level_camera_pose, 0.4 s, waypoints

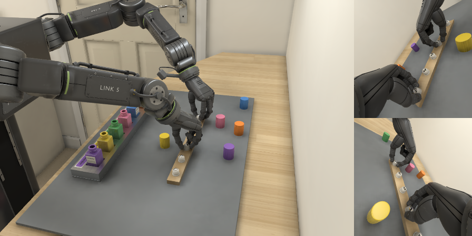R 11 464 656, 0 100 0, 91 0 41, 11, tips 13 25 105, 20 48 106, 5 50 106, -8 34 56, -18 33 50. L 55 465 805, 0 100 0, -70 1 72, 12, tips 13 -25 104, 20 -49 106, 5 -49 105, -8 -34 56, -18 -33 50. Base. Camera 499, -1 51 86, 100 3 0
R503616414500600500591500541011t500500500i500500500m500500500r500500500l500500500 L514616451500600500430501572012t500500500i500500500m500500500r500500500l500500500 B500500500

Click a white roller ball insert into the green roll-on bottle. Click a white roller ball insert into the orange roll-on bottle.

R503615414500600500591500541000t501512497i499498499m500495498r500500497l500500499 L514615451500600500430500572000t500494498i499505498m500503499r500500499l500500499
